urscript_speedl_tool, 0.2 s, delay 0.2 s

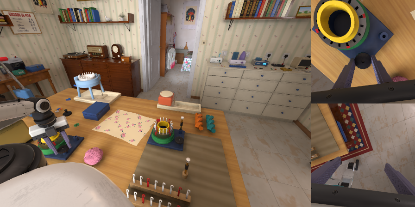R 434 193 -16, 0 100 0, 70 0 -72, 128. L -471 520 417, 0 100 0, 77 0 64, 46. Base. Head 46 32. Camera 576, 0 52 85, 100 0 0

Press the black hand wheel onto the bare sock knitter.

speedl(in_tool([0.000, 0.000, 0.000, 0.00, 0.00, 0.00]), a=5) # right
rq_move(0) # right
speedl(in_tool([0.000, 0.001, 0.026, 0.00, 0.00, 0.00]), a=5) # left
rq_move(183) # left
set_base([0.000, 0.000, 0.00])
set_head([0.00, 0.00])
